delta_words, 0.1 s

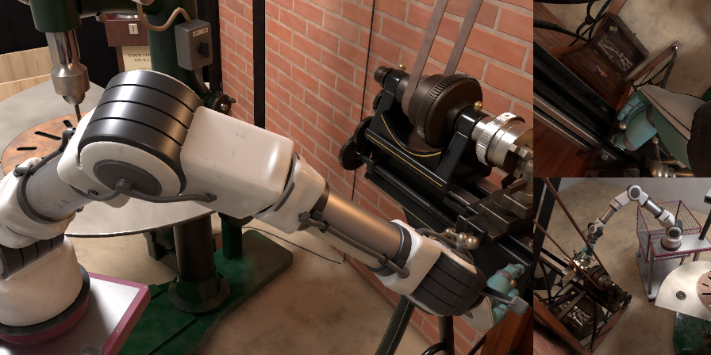R 370 586 577, 77 5 63, -4 100 -4, 30, tips 15 24 125, 21 68 125, 5 70 125, -13 67 121. Camera 1568, 0 56 83, 100 0 0

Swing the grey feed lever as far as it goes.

R left 14 down 3 near 13 tipaway 1 open 21t500482500i500520500m498509499r500520501
